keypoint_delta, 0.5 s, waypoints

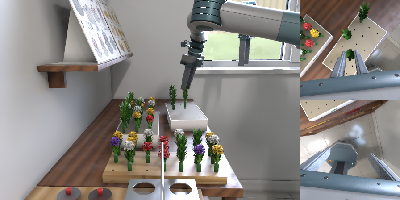R 477 99 1237, 0 100 0, 50 0 86, 128. L 176 214 1193, -20 96 19, 70 0 72, 26. Base. Camera 401, 0 23 97, 100 1 0

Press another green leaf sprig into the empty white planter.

R500500500 L499502498498500497504500503 B500500500
